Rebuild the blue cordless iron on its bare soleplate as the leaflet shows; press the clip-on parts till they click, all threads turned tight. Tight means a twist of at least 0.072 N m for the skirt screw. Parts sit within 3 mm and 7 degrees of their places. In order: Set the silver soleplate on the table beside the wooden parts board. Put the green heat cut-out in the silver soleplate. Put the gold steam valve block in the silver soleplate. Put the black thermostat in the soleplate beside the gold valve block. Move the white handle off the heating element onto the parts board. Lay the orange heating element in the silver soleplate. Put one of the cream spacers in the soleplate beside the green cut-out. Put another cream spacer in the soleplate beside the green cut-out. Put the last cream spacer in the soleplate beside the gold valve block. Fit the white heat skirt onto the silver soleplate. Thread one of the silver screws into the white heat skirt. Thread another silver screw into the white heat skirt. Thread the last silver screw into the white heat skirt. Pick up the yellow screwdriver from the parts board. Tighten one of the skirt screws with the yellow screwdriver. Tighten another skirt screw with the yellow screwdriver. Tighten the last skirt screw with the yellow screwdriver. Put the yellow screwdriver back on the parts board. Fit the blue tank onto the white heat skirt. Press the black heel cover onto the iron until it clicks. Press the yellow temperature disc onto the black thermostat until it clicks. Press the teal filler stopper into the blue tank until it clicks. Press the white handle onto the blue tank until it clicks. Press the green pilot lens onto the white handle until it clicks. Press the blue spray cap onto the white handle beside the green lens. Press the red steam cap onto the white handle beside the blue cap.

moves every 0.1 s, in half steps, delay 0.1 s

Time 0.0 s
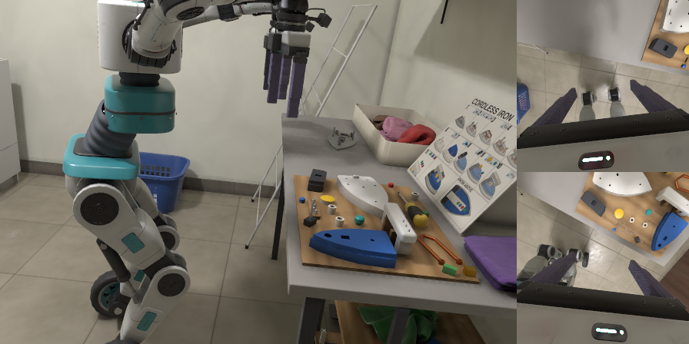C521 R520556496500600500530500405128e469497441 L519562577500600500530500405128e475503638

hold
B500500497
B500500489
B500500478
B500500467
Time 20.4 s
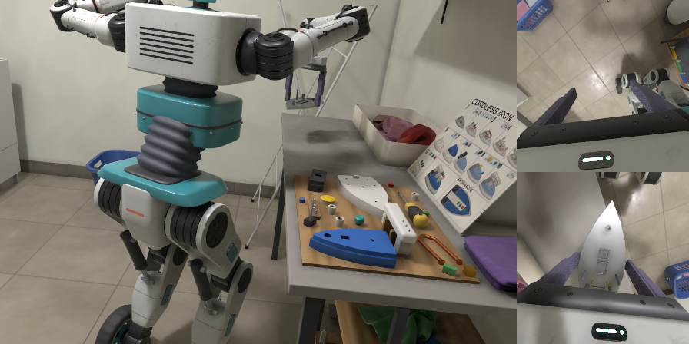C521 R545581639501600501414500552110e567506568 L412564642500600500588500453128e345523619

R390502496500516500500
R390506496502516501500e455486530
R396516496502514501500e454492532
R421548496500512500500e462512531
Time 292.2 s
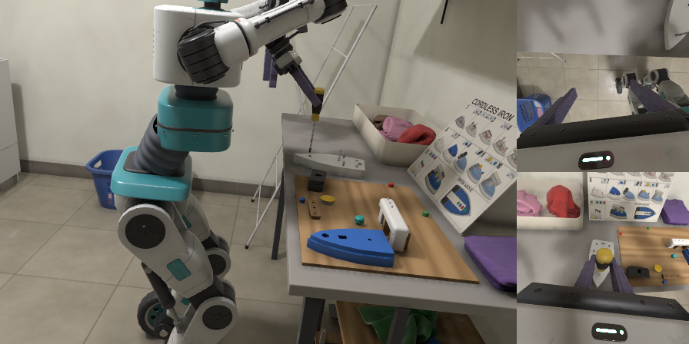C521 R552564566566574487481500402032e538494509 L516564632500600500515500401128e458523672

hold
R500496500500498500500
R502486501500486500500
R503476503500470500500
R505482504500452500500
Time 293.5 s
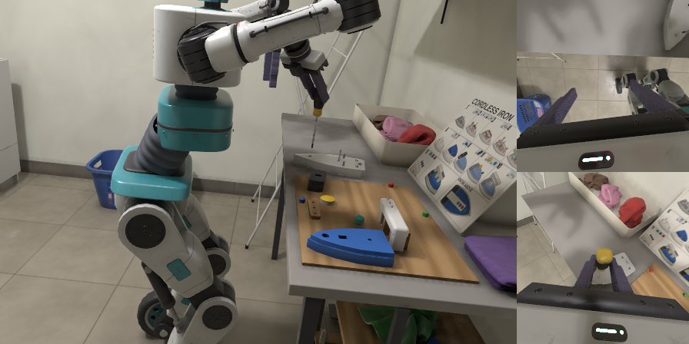C521 R553561567545574550574500433032e547498464 L516564632500600500515500401128e458523672

R494500498500434500500
R494506498501446498500
R497514497501460498500
R498512499500478497500
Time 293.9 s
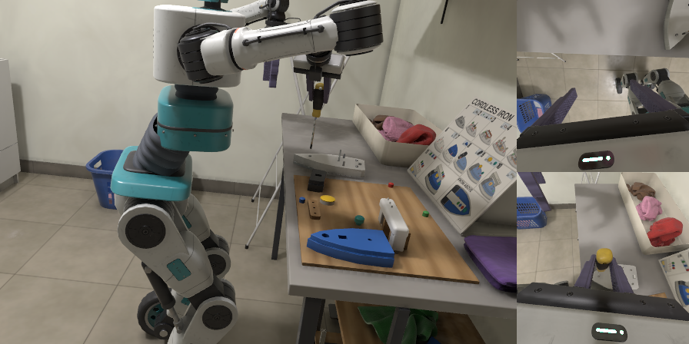C521 R552561567520574564595501470032e545507448 L516564632500600500515500401128e458523672

hold
hold
R500510500500500500500
R500520500502500501500e501508498
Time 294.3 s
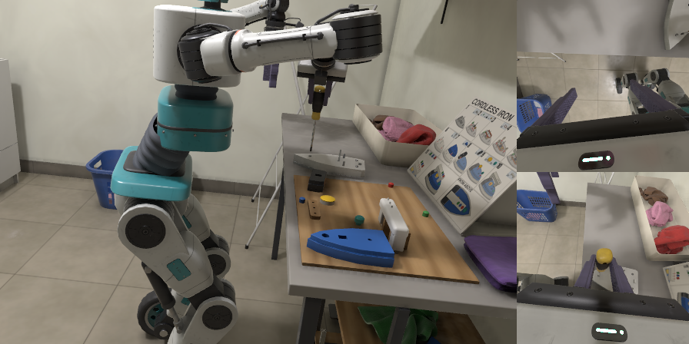C521 R551563566512574567599500483032e546509446 L516564632500600500515500401128e458523672

R500522500e501506498
R500514500
R500508500
hold
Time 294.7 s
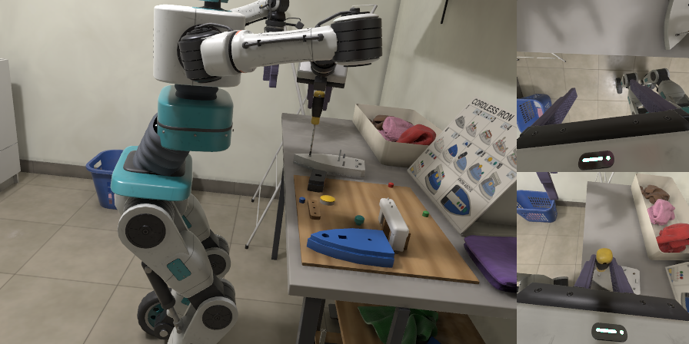C521 R552567566511573567599500483032e546511446 L516564632500600500515500401128e458523672

hold
R500506500500524500500
R500506500500544500500
R500506500500534500500
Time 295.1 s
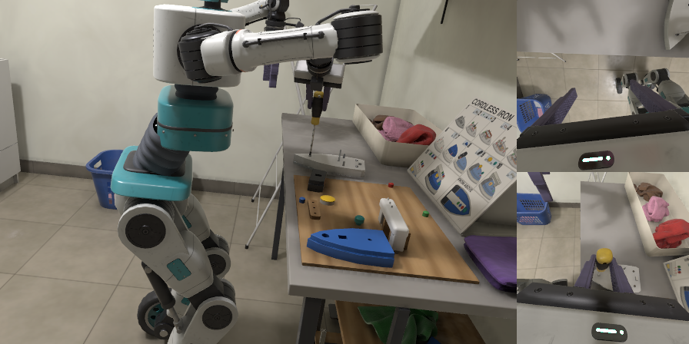C521 R551567566520573566596500472032e546509447 L516564632500600500515500401128e458523672

hold
hold
hold
R500506500499524502500
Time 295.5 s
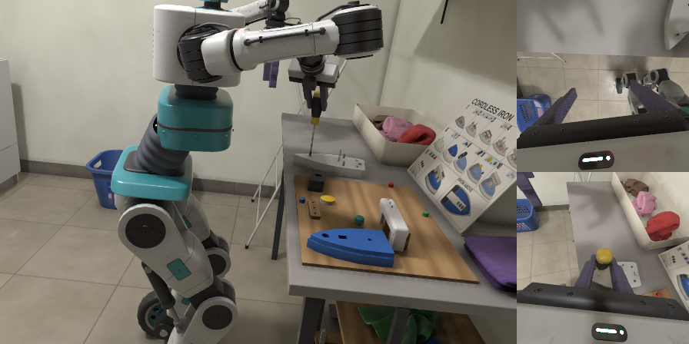C521 R552567566526573564593500463032e547507450 L516564632500600500515500401128e458523672

R501506498499542502500
R500506500499530502500
hold
R501506498500504503500
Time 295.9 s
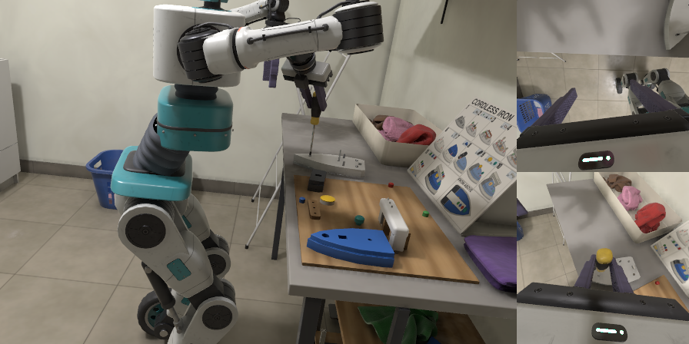C521 R552567567538573557584499446032e548506457 L516564632500600500515500401128e458523672

hold
hold
R500506500499524502500
R501506498499542502500
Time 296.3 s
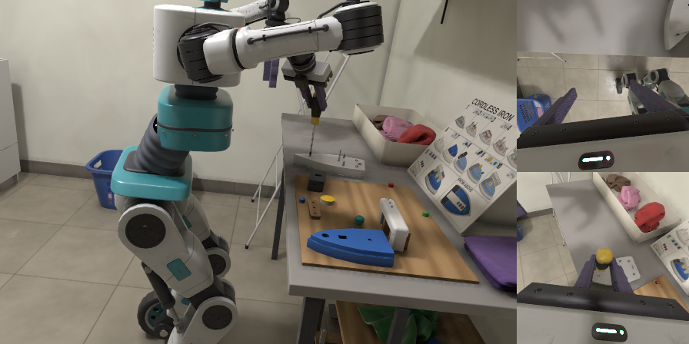C521 R552567566538572558584500446032e548506457 L516564632500600500515500401128e458523672

R500506500499530502500
R501506498500512503500
hold
hold
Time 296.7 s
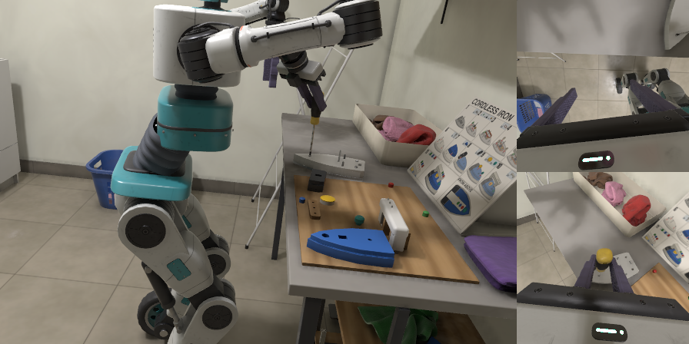C521 R552567566548572549572500431032e549504466 L516564632500600500515500401128e458523672

R499504502499494502500
R499502502499486502500
R500498500499488502500
R500494500
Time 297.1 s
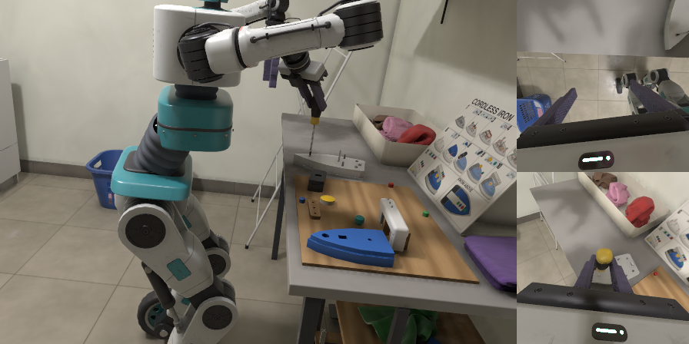C521 R552567566545573552576500435032e549505463 L516564632500600500515500401128e458523672

R499486502
R499482502
R500488500
hold
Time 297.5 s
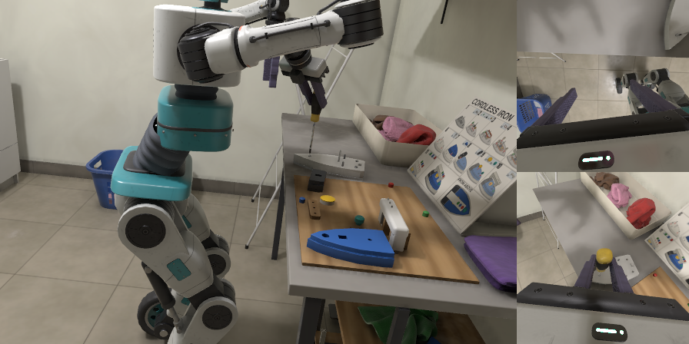C521 R552564567544573552577500436032e549503462 L516564632500600500515500401128e458523672

hold
hold
R510486485496510505500
R522474466491522511500
R534482442485538519500e484464495
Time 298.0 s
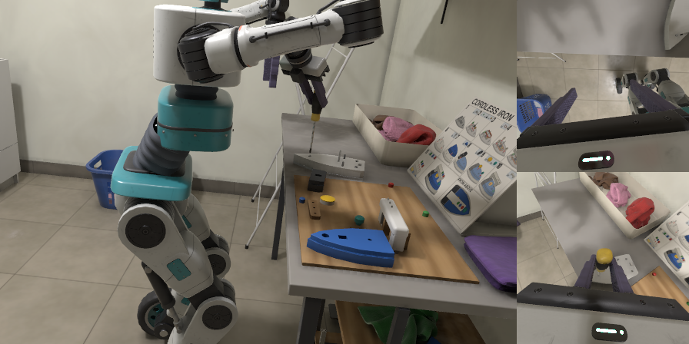C521 R553563565544574550575500433032e548502462 L516564632500600500515500401128e458523672

R544498423480554525500
R548508415481560531500
R546512414484560533500
R543516414485560534500
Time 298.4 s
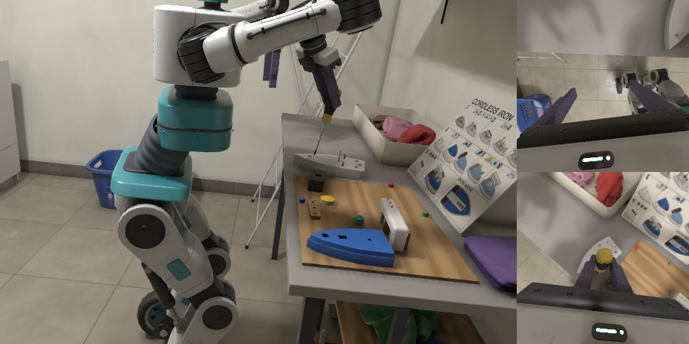C521 R561561550542587524546502411032e546497460 L516564632500600500515500401128e458523672

R541520417490560535500
R541522420495560535500
R541526423500560536500
R539530426504558537500
